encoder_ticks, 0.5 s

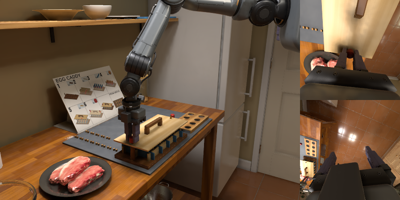R joints 153 4 -134 116 -29 42 -159, 390 -29 443, 0 0 -100, 0 -100 0, 94. L joints 17 103 -134 81 28 20 -119, -128 723 114, 0 0 -100, -49 -87 0, 23. Torso joints 776. Base. Camera -1044 595 559, 95 6 -30, 6 -100 -1
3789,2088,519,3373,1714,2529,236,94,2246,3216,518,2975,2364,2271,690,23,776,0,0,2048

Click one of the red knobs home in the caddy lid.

3789,2088,519,3373,1714,2530,236,94,2179,3183,547,2958,2407,2254,726,0,775,0,0,2048
